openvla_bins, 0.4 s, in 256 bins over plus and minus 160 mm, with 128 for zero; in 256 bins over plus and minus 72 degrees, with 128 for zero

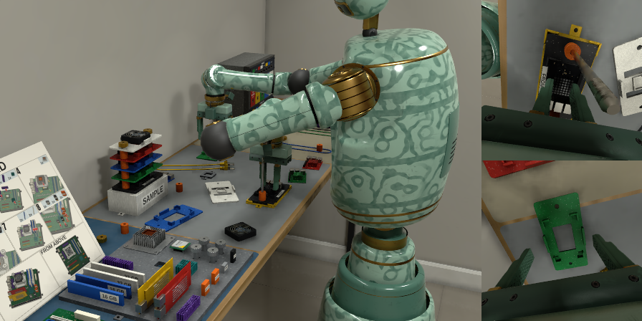R -89 -78 2099, -1 94 33, 92 14 -36, 96. L 83 69 1747, -1 94 34, -92 -14 35, 27. Base. Camera 698, 1 -94 -34

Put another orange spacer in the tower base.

128 128 128 128 128 128 223 128 128 128 128 128 128 88 128 128 128
